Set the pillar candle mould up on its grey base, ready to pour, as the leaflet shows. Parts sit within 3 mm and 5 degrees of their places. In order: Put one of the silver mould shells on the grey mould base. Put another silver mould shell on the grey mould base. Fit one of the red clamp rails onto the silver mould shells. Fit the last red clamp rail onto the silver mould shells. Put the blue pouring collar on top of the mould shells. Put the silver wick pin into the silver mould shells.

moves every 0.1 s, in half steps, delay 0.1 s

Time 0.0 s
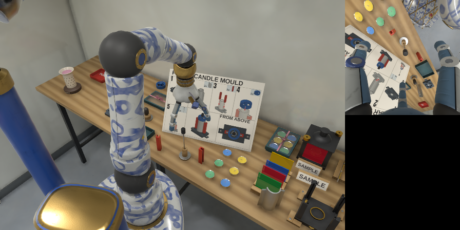C540 R509660438500600500402500520142t500418647i571541647m429541647e476561374

hold
R505502495500506500500t500506500i495497500m505497500
R514504487500512500500t500512500i490494500m510494500
R527508474502526501500i490494500m510494500
R541512461502540501500t500509499i491495499m509495499
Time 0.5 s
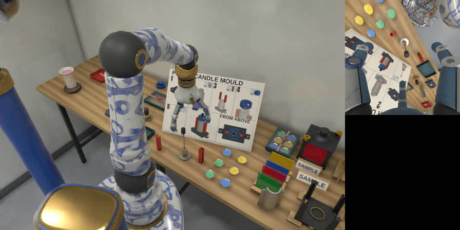C540 R512661436500600501404500529127t500429647i562536647m438536647e476561373

R549514453502552501500t500506500i491495500m509495500
R554516450502556501500t500505500i490495500m510495500
R557518449502554501500t500506500i490494500m510494500
R555518448502554501500t500507500i490494500m510494500
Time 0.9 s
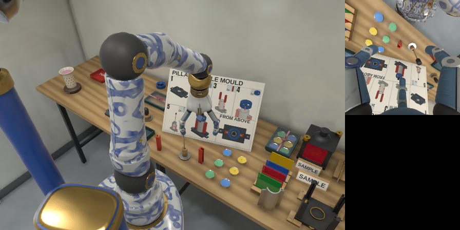C540 R523664425500600503423498563106t500436647i551530647m449530647e477561371

R554516450502554501500t500508500i490494500m510494500
R552516450502554501500t500508500i490494500m510494500
R554516450502552501500t500508500i490494500m510494500
R552516452502552501500t500508500i490494500m510494500
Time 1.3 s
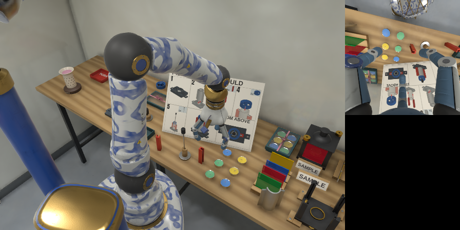C540 R534668415500600505453496588081t500446647i540523647m460523647e480561371

R551516453502550501500t500509500i489494500m511494500
R551516453501550502500t500509500i489494500m511494500
R549514453501550502500t500512500i489494500m511494500
R549516453501550502500t500512500i489494500m511494500
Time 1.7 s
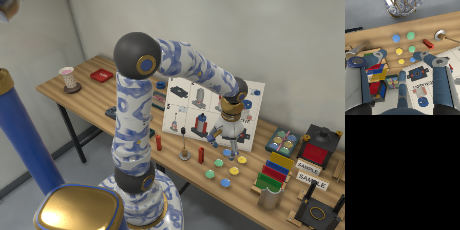C540 R545671405500600506489494599055t500457647i527516647m473516647e484562373

R549516455501548502500t500512500i489493500m511494500
R548516457501546502500t500512500i495497500m505497500
R546514458503546503500t500512500i495497500m505497500
R544512458503546503500t500512500i497498500m503498500
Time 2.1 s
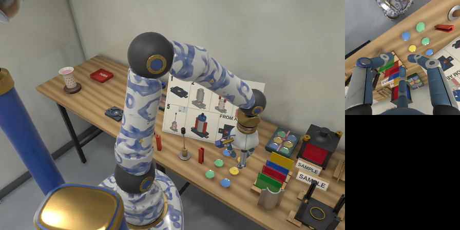C540 R555674396500600508523492597031t500472647i519511647m481511647e491564376

R544514458501546502500t500503499i494497498m505497498
R544514460501544502500t500510496i484491492m516490492
R544514460501540502500t500504500i499500500m501499500
R544512460501540502500t500508498i493496497m507496497
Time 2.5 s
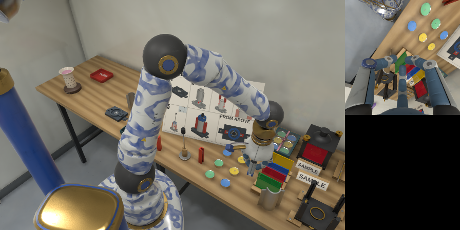C540 R563677388500600510550492586011t500481645i509505643m491505644e497566378

R541512463501540502500t500513494i488493492m512493492
R538512464501540502500t500498501i504502502m496503502
R536512466501538504500t500496503i509505504m491505504
R536512466503534505500
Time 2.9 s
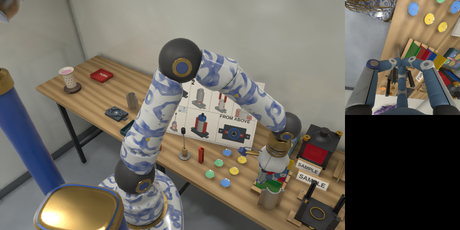C540 R573680379500599511575493566010t500484645i510505644m490506644e507570380

R533510469501532502500
R525508474501526502500
R519506482502520501500
R514506487500514500500
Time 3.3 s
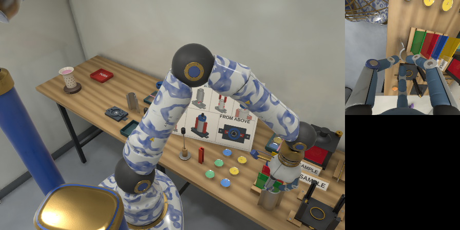C540 R578682374500599512587494550019t500482647i515509646m485509646e513574380

R508502492500508500500
R503500497500504500500
R502500499
R500500500500502500500
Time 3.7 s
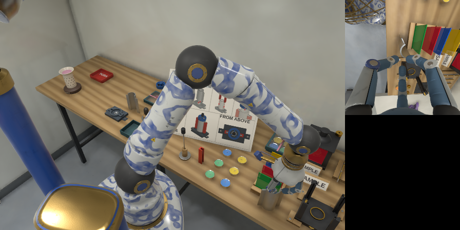C540 R580682373501599512589494546019t500482647i515509646m484509646e514574381

hold
hold
R498510501500504500500
R493520502500508500500
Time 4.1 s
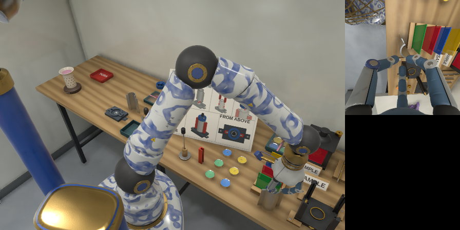C540 R580682373501599512589494545019t500482647i515509646m484509646e514574381

R493536502500508500500
R496546501500506500500
R498544499
R500534500
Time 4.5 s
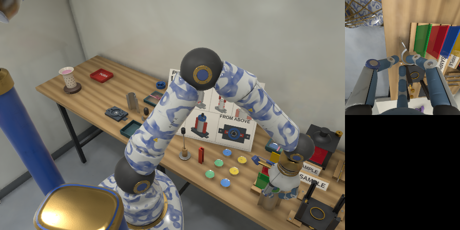C540 R579691373501599512591494540019t500482647i515509646m484509646e517576382

R500518500
R500506500
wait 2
Rt500503500i498499500m502499500
Rt500505500i496498500m504498500
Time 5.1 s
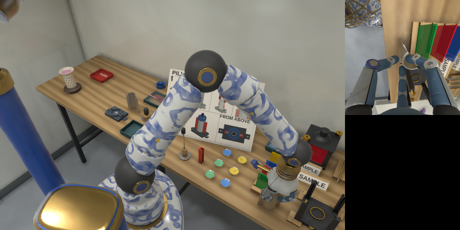C540 R579694373501599512591494540019t500482647i515509646m484509646e519578382

Rt500505500
Rt500505500i496498500m504498500
Rt500505500i496498500m504498500
Rt500505500i496498500m504498500
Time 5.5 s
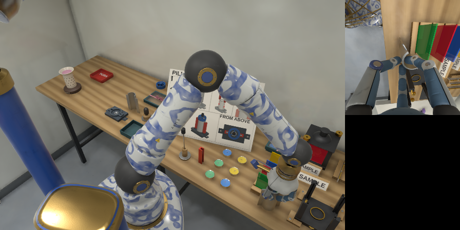C540 R579694373501599512591494540008t500489647i511506647m489506647e519578382

Rt500505500i496497500m504498500
Rt500500499i500499500m504498500
Rm505497500
Rt500505497i494496496m505497497
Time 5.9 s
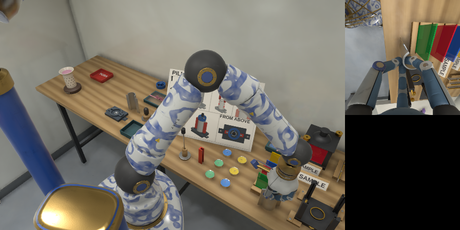C540 R579694373501599512591494540004t500491647i510506647m492504647e519578382

Rt500510496i488493493m509495493
Rt500513494i484491490m513493490
R500498500
R500486500i485491490m511495493
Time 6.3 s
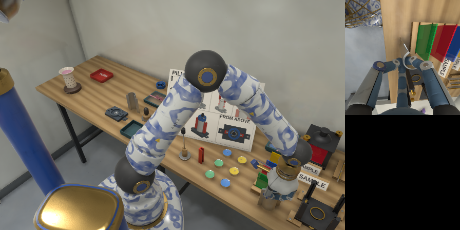C540 R579694373501599512591494540000t500494646i509506647m495501644e519578382

R500468500i485490491
R500442500t500509495
R500420500
R500406500
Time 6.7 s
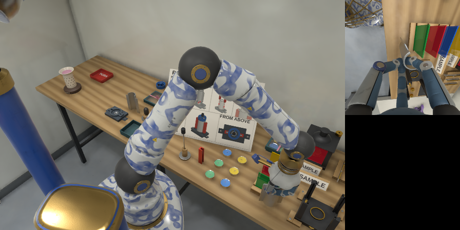C540 R579683373502599512591494540000t500494646i508506647m495501644e513574381

R498410499
R501432498
R500458500
R500480500
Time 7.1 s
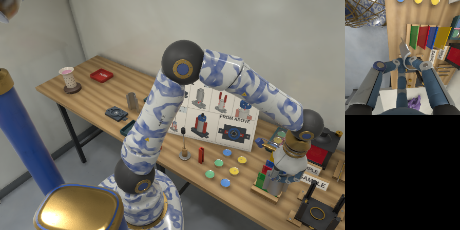C540 R578668373501599512591494540000t500494646i508506647m495500644e506570378

Ri487489491
hold
hold
B501502499
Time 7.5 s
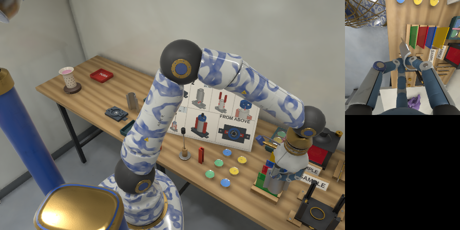C540 R578667373501599512591494540000t500494646i508506647m495500644e506569378

R500498500 B503508495
Rt500510495 B506517489
B510526483
Ri487489491 B513534478
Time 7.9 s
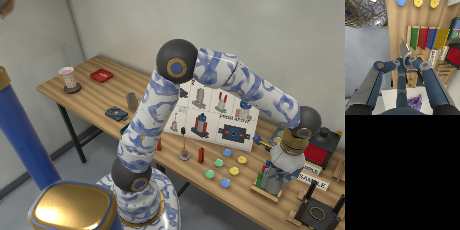C540 R574667373501599512592494538000t500494646i508506647m495500644e501569381

B516541473
B519548469
B522554465
B524559461
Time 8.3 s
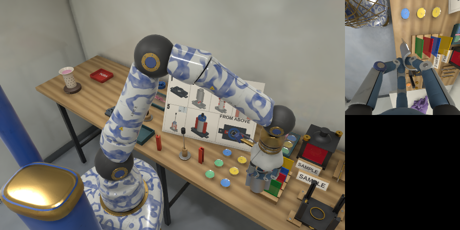C540 R558667375503599512595494529000t500494646i508506647m495500644e486569389

Ri488488491 B526562458
R500500500 B526564458
B527566457
B527565457
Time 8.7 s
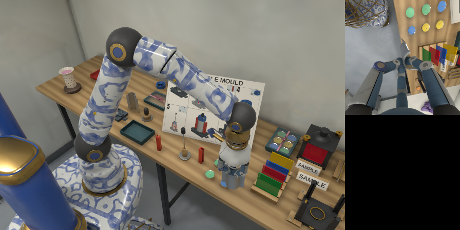C540 R536667381504599512598494517000t500494646i509505647m495500644e467570403

B527565457
B526562459
B524559461
B521553465
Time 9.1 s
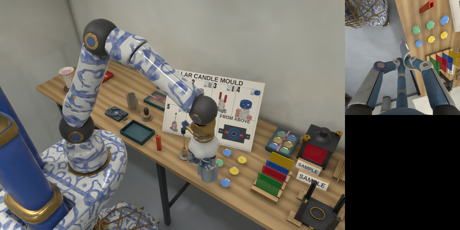C540 R519667388505599511600494506000t500494646i509505647m495500644e454570416

B519548468
B516541473
B514534478
B510526484
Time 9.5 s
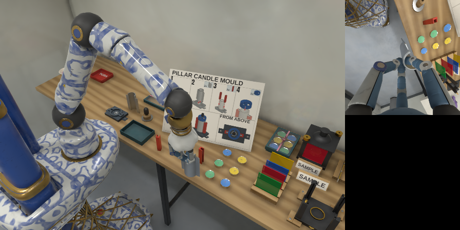C540 R505667394506599511600494498000t500494646i509505647m495500644e442570429

B506517489
B503508494
hold
hold
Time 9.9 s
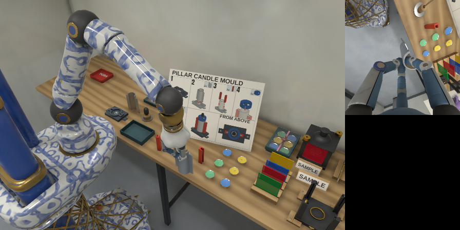C540 R500667397507599510600494495000t500494646i509505647m495500644e438570434

hold
hold
Ri488487491
hold
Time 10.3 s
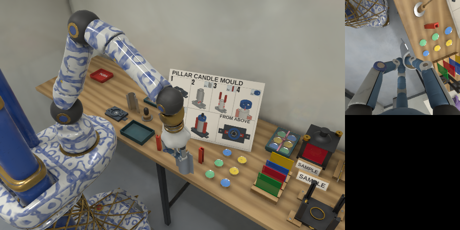C540 R501667397507599510600494495000t500494646i509505647m495500644e438570434

hold
R498490514
R495480534
R490464563
